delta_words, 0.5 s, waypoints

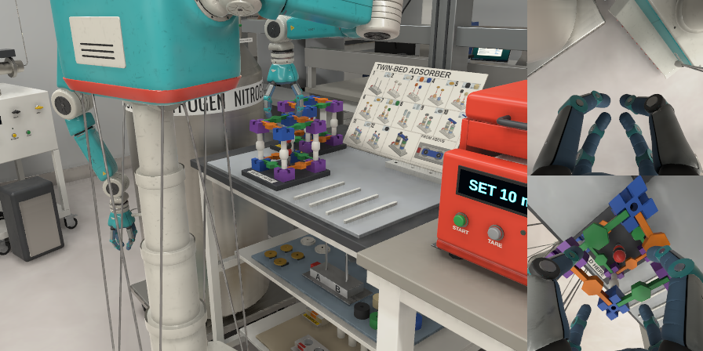R 43 301 1362, 0 100 1, 69 1 -73, 97, tips 0 -56 123, 55 0 123, 0 55 123, -55 0 123. L -489 769 1508, 0 100 0, 76 0 -64, 20, tips 0 17 123, 17 0 123, 0 -17 123, -17 0 123. Base. Camera 1361, -1 34 94, 100 4 0

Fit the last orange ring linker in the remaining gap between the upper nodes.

R right 8 down 10 away 6 cw 8 open 1i500500500m500500500r500500500 L up 1 close 1t500500500i500500500m500500500r500500500 B499500500
